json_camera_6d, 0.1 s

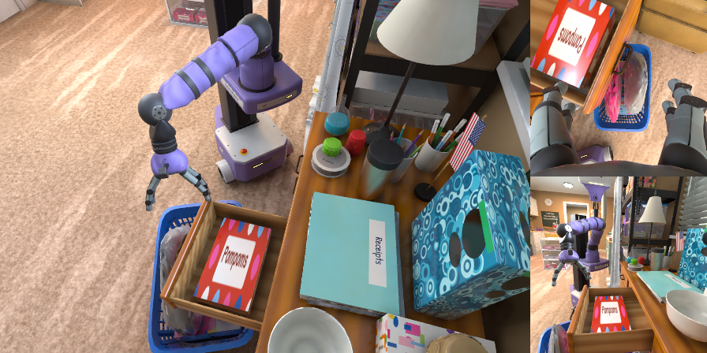R -237 63 817, 8 87 48, -98 15 -10, 126, tips 18 -79 144, 18 77 144, -18 76 145, -18 -77 145. Camera 1444, -1 -59 -81
{"arm": {"position": [-0.237, 0.063, 0.817], "rotation": [0.160, 0.461, -0.873, -0.984, 0.148, -0.102], "gripper": 0.126, "thumb": [0.018, -0.079, 0.144], "index": [0.018, 0.077, 0.144], "middle": [-0.018, 0.076, 0.145], "ring": [-0.018, -0.077, 0.145]}}

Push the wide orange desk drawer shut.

{"arm": {"position": [-0.283, 0.067, 0.838], "rotation": [0.259, 0.442, -0.859, -0.957, 0.236, -0.167], "gripper": 0.126, "thumb": [0.018, -0.074, 0.146], "index": [0.018, 0.071, 0.146], "middle": [-0.018, 0.070, 0.147], "ring": [-0.018, -0.070, 0.148]}}
